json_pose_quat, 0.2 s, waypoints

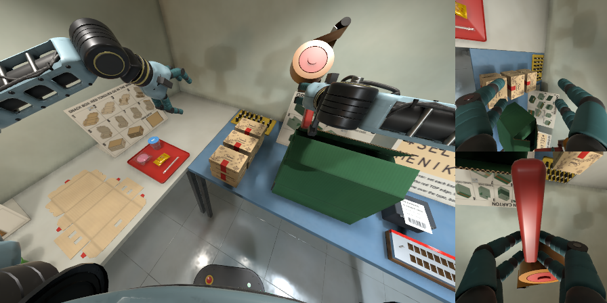R 578 -206 441, 91 -16 -38, 18 98 0, 16, tips 18 -17 128, 19 15 128, -19 15 129, -19 -17 129. L 557 200 431, 66 -24 -71, 67 -24 71, 81, tips 19 49 131, 19 -48 131, -19 -48 131, -19 48 131. Base. Head 6 49. Camera 129 5 669, 66 7 -75, 10 -100 0
{"right": {"position": [0.578, -0.206, 0.441], "rotation": [0.554, 0.074, 0.828, -0.049], "gripper": 0.016, "thumb": [0.018, -0.017, 0.128], "index": [0.019, 0.015, 0.128], "middle": [-0.019, 0.015, 0.129], "ring": [-0.019, -0.017, 0.129]}, "left": {"position": [0.557, 0.200, 0.431], "rotation": [0.312, 0.756, 0.531, 0.221], "gripper": 0.081, "thumb": [0.019, 0.049, 0.131], "index": [0.019, -0.048, 0.131], "middle": [-0.019, -0.048, 0.131], "ring": [-0.019, 0.048, 0.131]}, "base": [0.000, 0.000, 0.000], "head": [0.098, 0.851]}

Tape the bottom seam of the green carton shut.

{"right": {"position": [0.578, -0.204, 0.442], "rotation": [0.551, 0.075, 0.830, -0.049], "gripper": 0.002, "thumb": [0.019, -0.005, 0.123], "index": [0.019, -0.007, 0.118], "middle": [-0.019, -0.008, 0.116], "ring": [-0.019, 0.008, 0.117]}, "left": {"position": [0.557, 0.201, 0.429], "rotation": [0.309, 0.757, 0.533, 0.219]}, "base": [-0.017, -0.003, -0.048], "head": [0.101, 0.851]}
